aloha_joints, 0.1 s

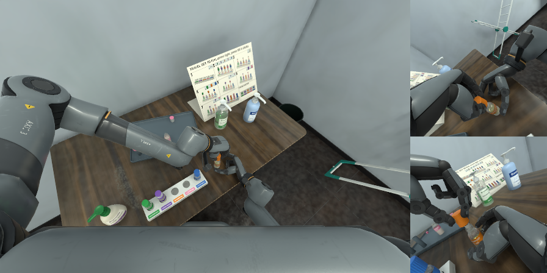R joints -22 18 -29 87 -38 16 114, 421 -63 39, 24 88 -40, 97 -26 1, 50, tips 17 14 124, 27 80 125, 6 80 124, -13 40 67. L joints 75 42 -113 114 15 -31 74, 417 -58 116, 1 1 -100, -50 87 0, 14, tips 17 -31 123, 25 -59 124, 6 -63 125, -14 -43 56. Torso joints 736. Base. Head 0 57. Camera 120 0 728, 55 0 -84, 0 -100 0
[1.305, 0.736, -1.979, 1.989, 0.256, -0.537, 1.288, 0.14, 0.017, -0.031, 0.123, 0.025, -0.059, 0.124, 0.006, -0.063, 0.125, -0.014, -0.043, 0.056, -0.384, 0.309, -0.508, 1.521, -0.659, 0.275, 1.989, 0.52, 0.017, 0.014, 0.124, 0.027, 0.080, 0.125, 0.006, 0.080, 0.124, -0.013, 0.040, 0.067, 0.736, 0.000, 0.000, 0.000, -0.002, 0.994]

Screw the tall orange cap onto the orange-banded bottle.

[1.284, 0.724, -1.974, 1.967, 0.238, -0.537, 1.287, 0.00, 0.020, -0.055, 0.114, 0.024, -0.048, 0.120, 0.006, -0.050, 0.119, -0.013, -0.043, 0.056, -0.383, 0.310, -0.508, 1.520, -0.658, 0.275, 1.990, 0.43, 0.017, 0.018, 0.124, 0.027, 0.075, 0.124, 0.006, 0.075, 0.124, -0.013, 0.040, 0.067, 0.736, 0.000, 0.000, 0.000, -0.002, 0.993]
